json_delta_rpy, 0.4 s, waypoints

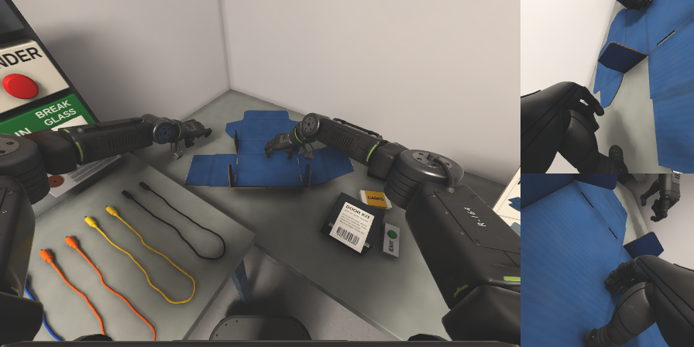R 654 -70 15, 24 -2 -97, 17 99 2, 62, tips 10 3 104, 17 77 105, 3 78 105, -11 79 102, -23 80 90. L 692 223 58, 43 13 -90, -58 80 -16, 28, tips 13 -11 90, 13 -67 91, 5 -37 63, -8 -34 55, -18 -33 50. Base. Head 0 50. Camera 125 1 544, 64 0 -76, 0 -100 0

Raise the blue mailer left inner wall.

{"right": {"position": {"x": 1.7, "y": -2.2, "z": -13.6}, "rotation": {"roll": -0.8, "pitch": 0.2, "yaw": -0.1}, "grip": 0.79, "thumb": {"thumb_x": 1.9, "thumb_y": -1.6, "thumb_z": 0.3}, "index": {"index_x": 0.8, "index_y": 0.0, "index_z": 0.4}, "middle": {"middle_x": 0.1, "middle_y": -0.3, "middle_z": 0.0}, "ring": {"ring_x": 0.0, "ring_y": -0.2, "ring_z": 0.0}, "little": {"little_x": 0.3, "little_y": -0.4, "little_z": -0.5}}, "left": {"position": {"x": -5.2, "y": 23.9, "z": -28.0}, "rotation": {"roll": 0.3, "pitch": 0.2, "yaw": 0.0}, "thumb": {"thumb_x": 0.5, "thumb_y": -0.1, "thumb_z": 0.0}, "index": {"index_x": -0.3, "index_y": -0.1, "index_z": 0.0}, "middle": {"middle_x": 0.0, "middle_y": 0.1, "middle_z": 0.0}, "ring": {"ring_x": -0.1, "ring_y": -0.1, "ring_z": -0.3}, "little": {"little_x": 0.3, "little_y": -0.1, "little_z": -0.1}}}
